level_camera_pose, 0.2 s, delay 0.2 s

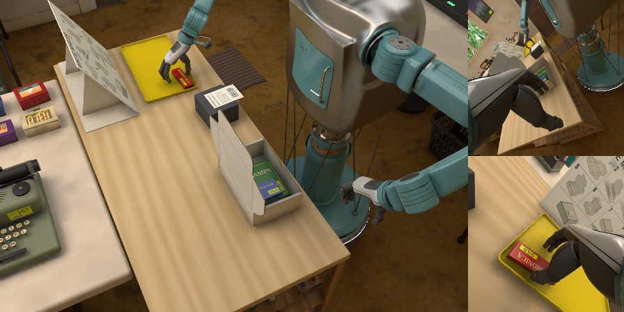R -214 1110 1342, 4 100 2, -89 5 -45, 60, tips 15 9 125, 21 84 125, 4 85 125. L 307 941 632, 0 100 0, 61 0 -80, 70, tips 15 -4 125, 22 -89 125, 4 -89 125. Base. Camera 1899, 0 76 65, 100 1 0
R446778585504600502411505455060t500500500i500500500m500500500 L577735408500600500561500420070t500500500i500500500m500500500 B500500500

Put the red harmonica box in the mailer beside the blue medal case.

R446778585503600502411503454060i500499500 Li499500500
